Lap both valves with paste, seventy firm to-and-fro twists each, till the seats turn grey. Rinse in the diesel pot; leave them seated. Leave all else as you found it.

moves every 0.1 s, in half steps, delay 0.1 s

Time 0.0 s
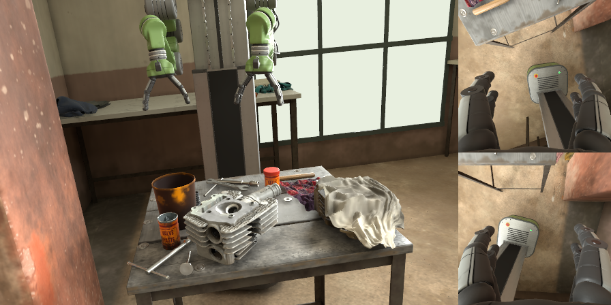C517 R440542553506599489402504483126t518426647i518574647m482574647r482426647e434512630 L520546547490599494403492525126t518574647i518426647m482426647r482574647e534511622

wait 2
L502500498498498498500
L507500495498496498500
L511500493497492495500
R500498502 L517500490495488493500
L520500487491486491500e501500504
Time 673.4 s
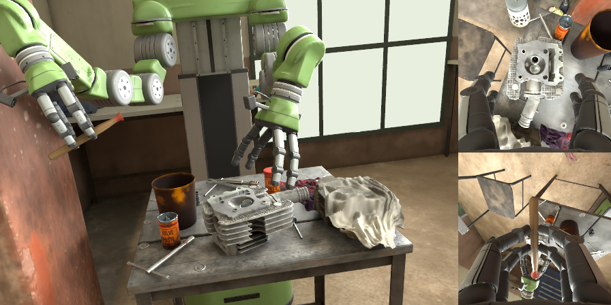C517 R428533407543587477475536590007t519488646i518511646m482511646r482488645e417519486 L511561417462590479452500588126t519574647i518426646m482426647r482574646e535518507

Lt500501499i500498499m500498499r500502499
Lt500509495i500491496m500491496r500509496
Lt500518488i500481489m500481489r500519489
Lt500524483i500475485m500476485r500525485
Lt500520485i500479486m500479486r500521486
Lt500510491m500487490r500513490
Li500495495
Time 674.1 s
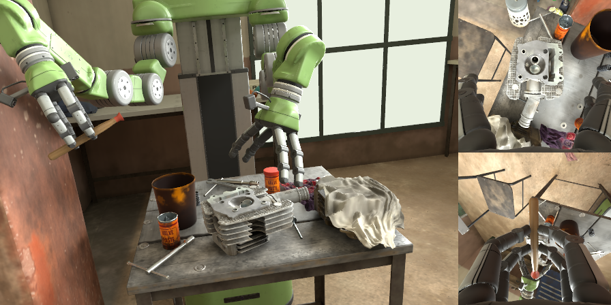C517 R428533407543587477475536590007t519488646i518511646m482511646r482488645e417519486 L511561417462590479452500588126t519598631i518403633m482403633r482597633e535518507

Li500498498r500502498
hold
L496510499t500495505i500506504m500506504r500494504
L487532494i500512507m500511507r500488507
L479546491500498500500t500495504m500506504
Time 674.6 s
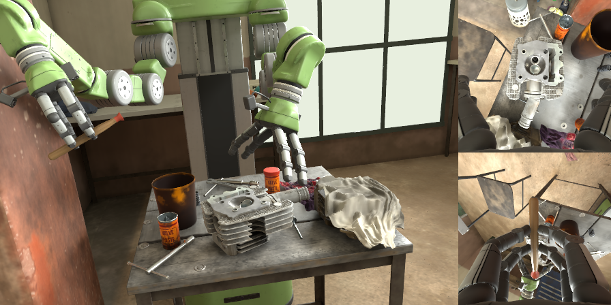C517 R428533407543587477475536590007t519488646i518511646m482511646r482488645e417519486 L510562417462590479452500588126t519600628i518398629m482399629r482602629e534518507

L477550491t500494504i500505502m500505502r500495502
L479544491i500501501m500501501r500499501
L485536494t500491506i500509505m500511506r500490506
L488530496t500501500i500501501m500501501r500499501
L488530496t500495504i500511506m500511506r500489506
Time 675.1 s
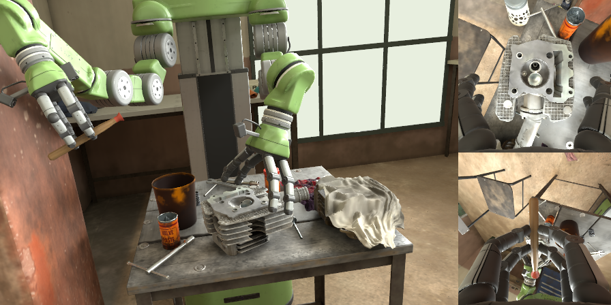C517 R428533407543587477475536590007t519488646i518511646m482511646r482488645e417519486 L505574414462590479451500587126t519591635i518409636m482408635r482591636e532523504

L492520497t500502499i500497498m500497498r500504498
L496508499i500497498
Lm500495497
Le500534498
Lt500494505i500505504m500506505r500493505
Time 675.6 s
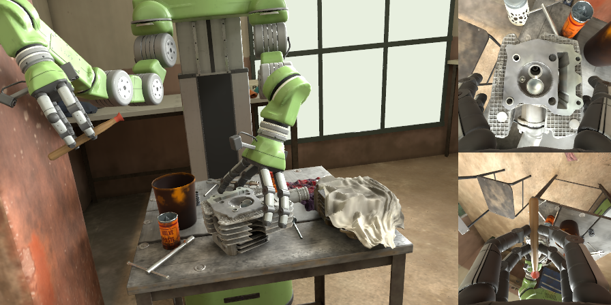C517 R428533407543587477475536590007t519488646i518511646m482511646r482488645e417519486 L503579412462590479451500587126t519590636i518412637m482411637r482589637e531525504

Lt500488508i500511507m500512508r500487508e500528498
Lt500487508i500511507m500513508r500486508e500526498
Lt500488507i500511507m500513507r500499500e500526498
Lt500491504i500510505m500499500r500501499
Lt500505497i500510503m500499499e500526498
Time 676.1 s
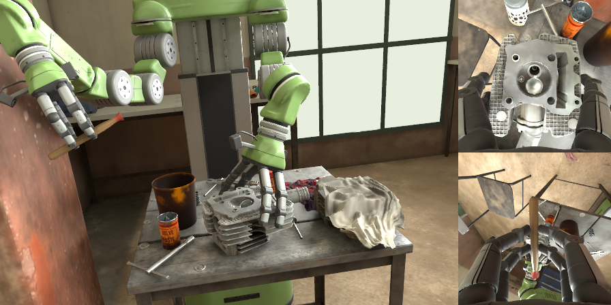C517 R427533408543587477475536590007t519488646i518511646m482511646r482488645e417519486 L503579413462590478451500587126t519578644i518421643m482419643r482584641e531526504

Li500510502
Li500512501
Lt500499501i500504501m500502501r500498501
Lt500487506i500518505m500518507r500482508
Lt500475508i500536504m500536509r500465511
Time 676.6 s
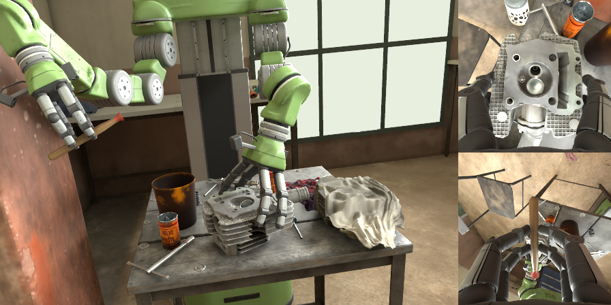C517 R428533407543587477475536590007t519488646i518511646m482511646r482488645e417519486 L503579412462590479451500587126t519583641i518433646m482418642r482587639e531526503

Lt500468508i500550501m500548508r500452511
Lt500469507i500550500m500542507r500456510
Lt500469507i500551500m500538507r500460509
Li500550500m500537506e502528500
Lt500470507i500549500
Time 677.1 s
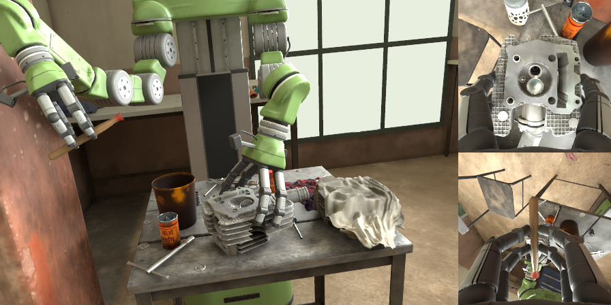C517 R428533408543587477475536590007t519488646i518511646m482511646r482488645e417519486 L503578412462590479451500587126t519578644i518434648m482429645r482578642e531525503

hold
L500504502498494500500
L496504501498486500500t500468507m500536506r500462509
L494504501498480502500
L490504501498476502500
L488504500498474502500
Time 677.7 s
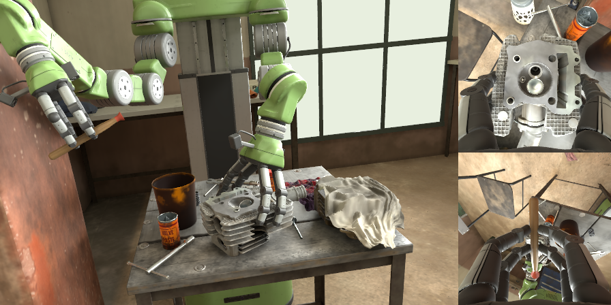C517 R428533408543587477475536590007t519488646i518511646m482511646r482488645e417519486 L502578412464590475443500582126t518578644i518435648m482429645r482578642e530526505

L488504498498474502500
L488504498498474500500
L488504498498474500500t500469507i500551500r500463509
L486504498498474502500
L488504498498474500500i500549500m500535506
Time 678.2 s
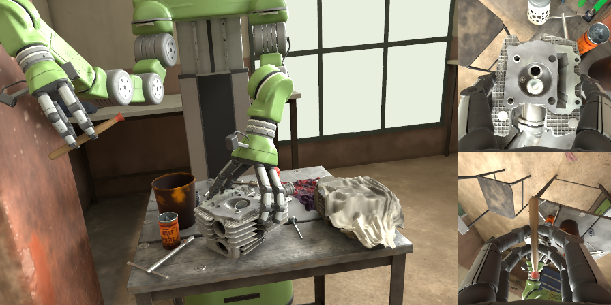C517 R428533408543587477475536590007t519488646i518511646m482511646r482488645e417519486 L500578412471590469427500568126t518578644i518435648m482429645r482578642e527528508

L488504498498474500500t501468507
L488504498498474500500
L488504498496474499500
L486504498496474499500
L488504498498474500500
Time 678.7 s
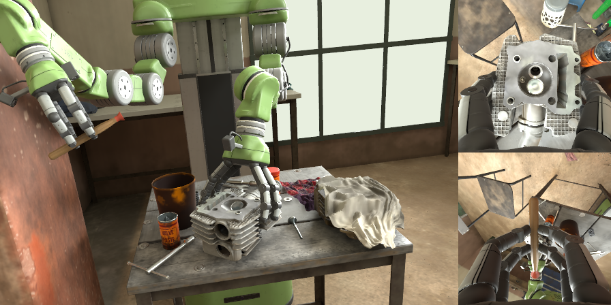C517 R428533408543587477475536590007t519488646i518511646m482511646r482488645e417519486 L498578411477590463415500553126t518578644i518435648m482429645r482578642e525529510

L488504498498474500500
L488504498498474500500
L488504498498474500500
L488504498496474499500
L488504498496474499500
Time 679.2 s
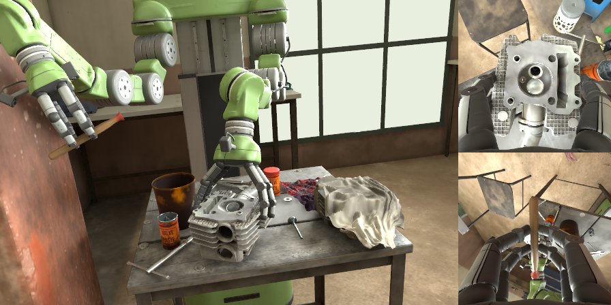C517 R428533408543587477475536590007t519488646i518511646m482511646r482488645e417519486 L495578410486590459405500531126t518578644i518435648m482429645r482578642e521529511

L490504499498474500500
L490504499498476500500i499550500m499535506r499464509
L490504499498476500500
L488504498498474500500
L488504496498474500500
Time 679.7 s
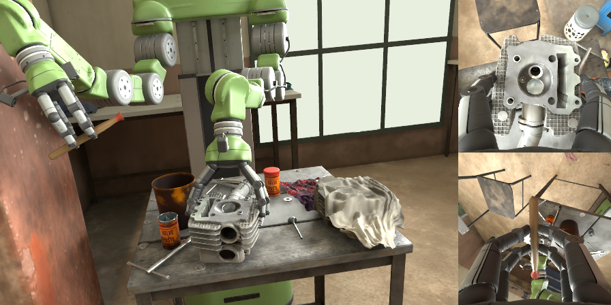C517 R428533408543587477475536590007t519488646i518511646m482511646r482488645e417519486 L493578410494590457401500513126t518578644i518435648m482429645r482578642e518528511

L488504496498474500500
L492504497498478500500t501484505i500526503m500517505r500482506
Lt501500500i500500501m500500501r500500501
Lt500501500i500499500m500499500r500501500
Rt499525486i501464477m501465478r501535479 Lt500501500i500499500m500500501r500501500
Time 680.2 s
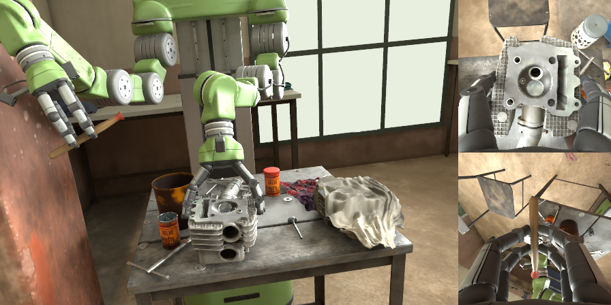C517 R428533408543587477475536590007t519488646i518511646m482511646r482488645e417519486 L491578410501590456400499497126t518580643i518433648m482425644r482580641e515526510

L500504498498496498500t500501500i500499501m500501502r500500501
L500502502t500502499i500498501m500501502r500500501
Lt500505497i500490497m500496500r500504500
Lt500508494i500484492m500492495r500506497
Lt500506495i500485491m500491494r500506497
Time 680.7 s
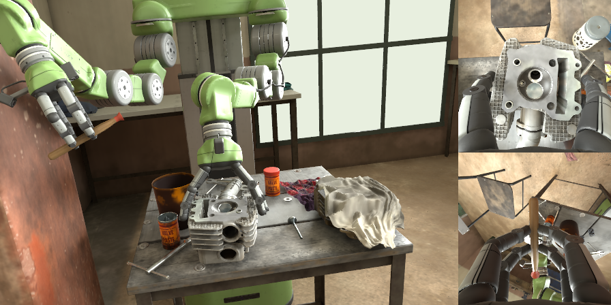C517 R427533408543587477475536590007t518488646i518511646m482511646r482488645e417519486 L491579409503590456400501495126t518584641i518426647m482418642r482586640e514526510

Lt500502498m500493494
Lm500497498r500500499
Lm500501500r500498501
Lr500497501
Lm500502501
L501484508
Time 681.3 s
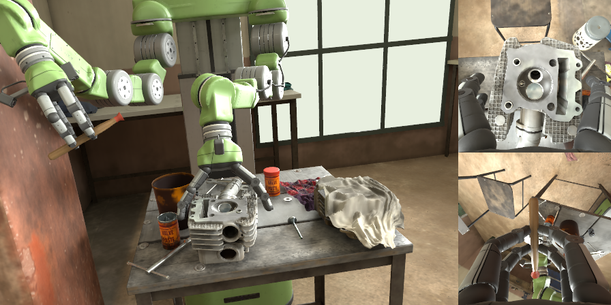C517 R428533407543587477475536590007t518488646i518511646m482511646r482488645e417519486 L491579409503590456400500495126t518588638i518414639m482412638r482588638e514526510

L501460520t500499500
L500442530
L501436535
L500452528
L500478514
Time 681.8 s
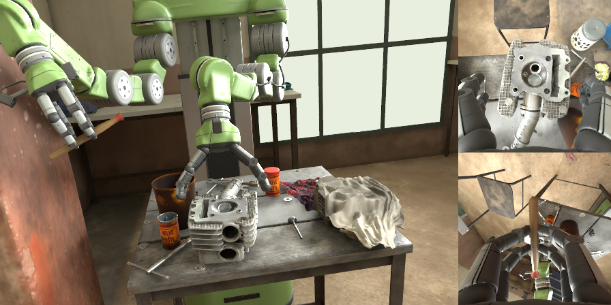C517 R428533407543587477475536590007t518488646i518511646m482511646r482488645e417519486 L491568414503589455400500495126t518587638i518414639m482413638r482587638e515524514

hold
hold
hold
hold
hold
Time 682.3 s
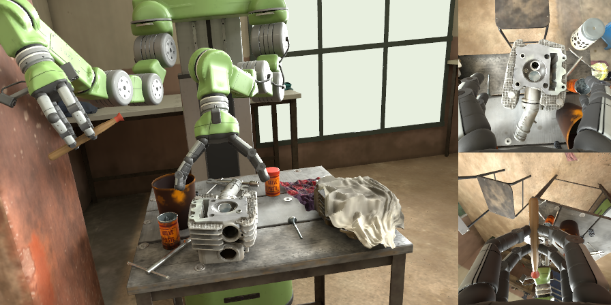C517 R428533407543587477475536590007t518488646i518511646m482511646r482488645e417519486 L490566415503590456400500495126t518587638i518414639m482413638r482587638e515523515

Lt500498502i500501502m500502502r500498502
Lt500494504i500505504m500506504r500494504
Lt500490507i500510507m500510507r500490507
Lt500490507i500512507m500511507r500489507
Lm500509505
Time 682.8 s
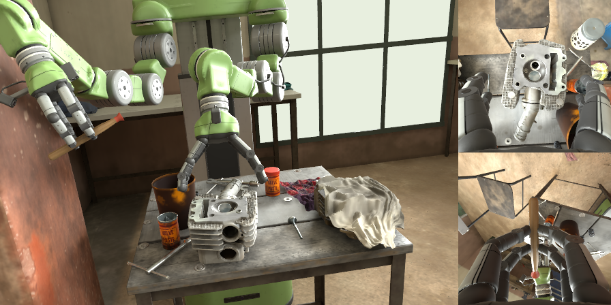C517 R428533407543587477475536590007t518488646i518511646m482511646r482488645e417519486 L491566415503590456400500495126t518580643i518419643m482419643r482581643e515523515

Lt500496502i500505502
hold
hold
L520494503t500497500i500503500m500503500r500497500e506504499
Re500498498 L536490505502500500500t500492500i500508500m500509500r500491500e515512496
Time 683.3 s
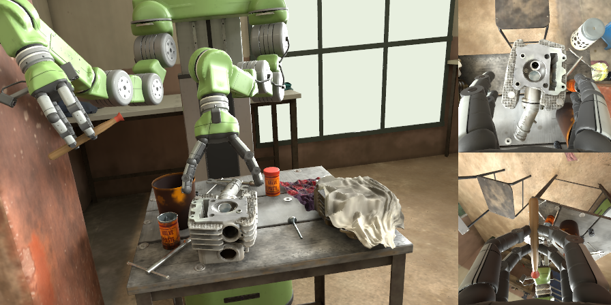C517 R428533407543587477475536590007t518488646i518511646m482511646r482488645e417519486 L491566416503590456400500495126t518574647i518426647m482426647r482574647e515523515

Re500496498 L542490506506500501500t500489500i500512500m500512500r500488500e515508492
L540490505508498499500t500490500i500511500m500511500r500489500
L536490503508498499500t500492500i500511500m500511500r500489500
L534492505510498499500t500494500i500511500m500511500r500489500
L532494504512498498500t500495500i500511500m500511500r500489500
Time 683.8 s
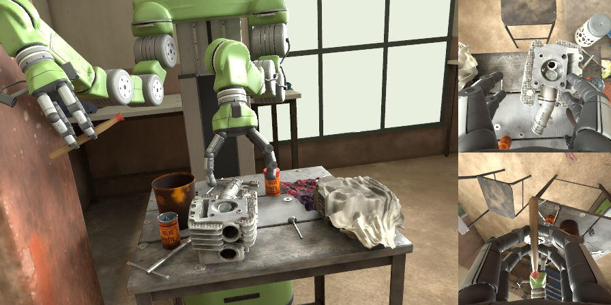C517 R428533407543587477475536590007t518488646i518511646m482511646r482488645e417518486 L500563416503592460400501494104t518561647i518440647m482440647r482560647e519523514

L532494502512498498500t500494500i500511500m500511500r500489500
L532496502514498498500t500493499i500511496m500511496r500489497
L530500504514496498500t500492499i500511492m500512492r500489493
L528500504514496498500t500492500i500512487m500512487r500488488
L526500504516498498500t500491497i500512487m500512487r500488486
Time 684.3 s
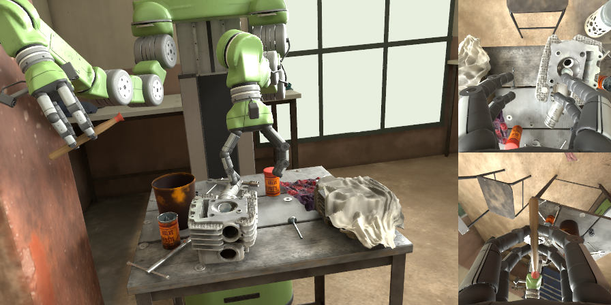C517 R428533407543587477475536590007t518488646i518511646m482511646r482488645e417518486 L509563417506596474400504491073t518549646i518460642m482461642r482540643e521517509

L524500503516498498500t500491494i500511491m500511491r500489490
L524500503516496498500t500491491i500511496m500510496r500490495
L524502503514496498500t500490488i500510499m500509499r500491499
L522502503514498498500t500489490i500512500m500512500r500488500
L520504503514498500500t500491493i500505500m500505500r500495500
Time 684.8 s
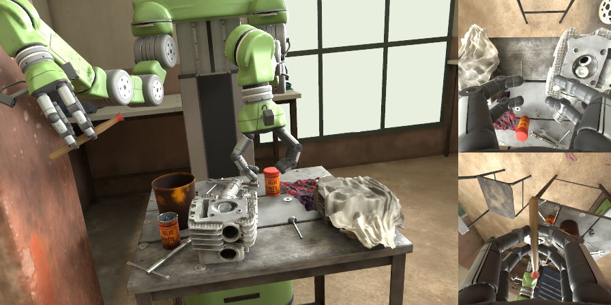C517 R428533407543587477475536590007t518488646i518511646m482511646r482488645e417518486 L515564418508599489401507490041t518534635i518477631m482476631r482524631e523510502

L520504503512498500500t500493497i500505499m500505499r500494499
L518506502512498498500t500495499i500503499m500503499r500496499
L516506502510498497500t500495500i500503500m500503500
L516506504508498499500t500493500
L515508506506500501500t500494500r500499500
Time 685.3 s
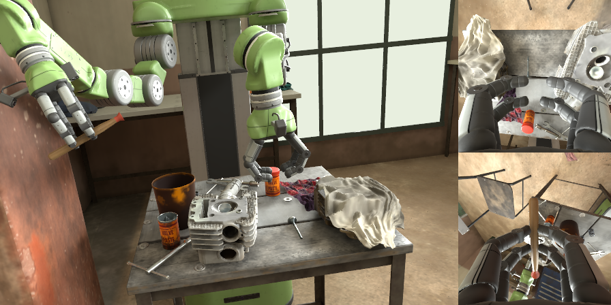C517 R428533407543587477475536590007t518488646i518511646m482511646r482488645e417518486 L520566418510600501401510489024t518523631i518484630m482484630r482516630e524506495

L513508506504500501500t500494500
L514510504t500499499i500502499m500502499r500499499
L512512504t500497498i500506497m500506497r500494498
L510512503t500499500i500501500m500501500r500499500
L509512505t500497499i500504498m500504498r500496498
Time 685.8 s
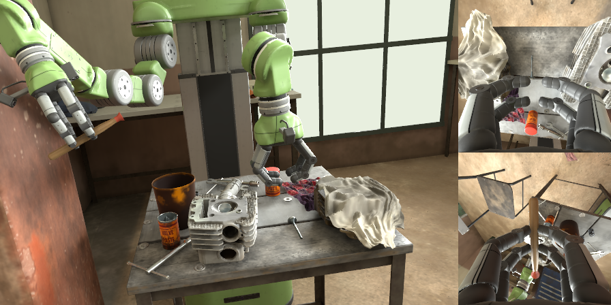C517 R428533407543587477475536590007t518488646i518511646m482511646r482488645e417518486 L523569418510599504401510489014t518517629i518487629m482487629r482513629e526506493

L509514505t500499501i500497501m500497501r500503501
L509516505i500497501m500497501
L509518505r500503502
L508518503
L508518503
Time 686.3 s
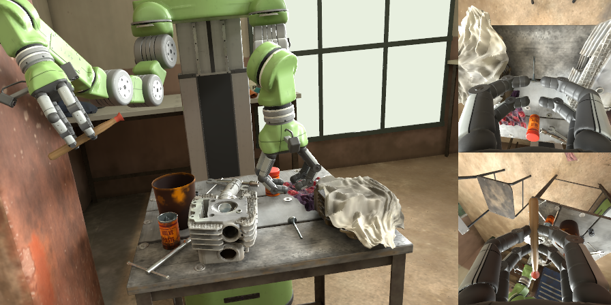C517 R428533407543587477475536590007t518488646i518511646m482511646r482488645e417518486 L525573418510599504401510489015t518516630i518485630m482485630r482515630e527509494

L505520505
L505522505
L505524505
L504524503
L504526503
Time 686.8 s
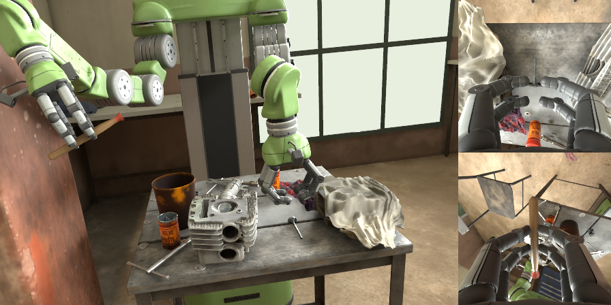C517 R428533407543587477475536590007t518488646i518511646m482511646r482488645e417518486 L526580418510599504401510489015t518516630i518484630m482484630r482515631e527513494

L501524504
L501514504
L501504504
hold
hold
hold
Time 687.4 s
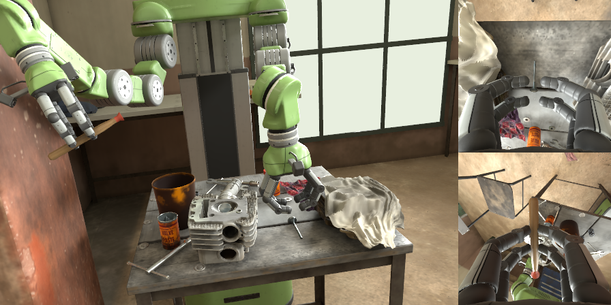C517 R428533407543587477475536590007t518488646i518511646m482511646r482488645e417518486 L527584418510599504401510489015t518516630i518484630m482484630r482515631e528515493

L501514506498500500500
L503532508496500499500
L503538508496500501500
L503536506496500501500
L505536505
